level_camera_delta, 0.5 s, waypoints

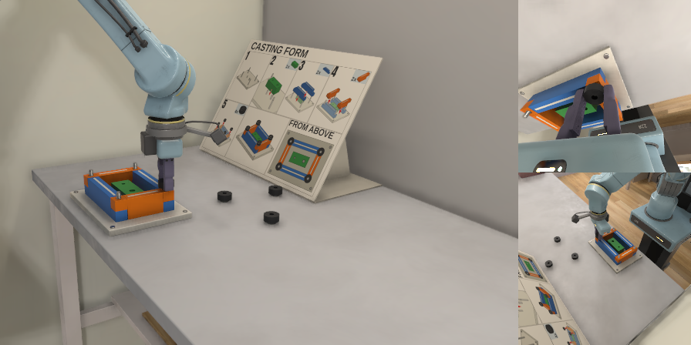R -153 322 898, 0 100 0, 40 0 -91, 26. Camera 390, 1 31 95, 100 -4 0

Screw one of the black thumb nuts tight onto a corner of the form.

R501499500500499499515
